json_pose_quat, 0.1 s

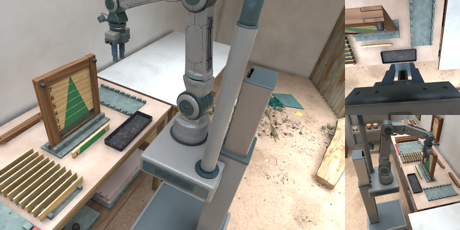R 449 -40 366, 0 0 -100, 0 -100 0, 36. Base. Camera -167 770 827, 30 -74 -60, -89 -45 10
{"arm": {"position": [0.449, -0.040, 0.366], "rotation": [0.002, 1.000, -0.001, 0.000], "gripper": 0.036}, "base": [0.000, 0.000, 0.000]}

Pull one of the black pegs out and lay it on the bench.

{"arm": {"position": [0.462, 0.012, 0.372], "rotation": [0.000, 1.000, 0.000, 0.000]}}
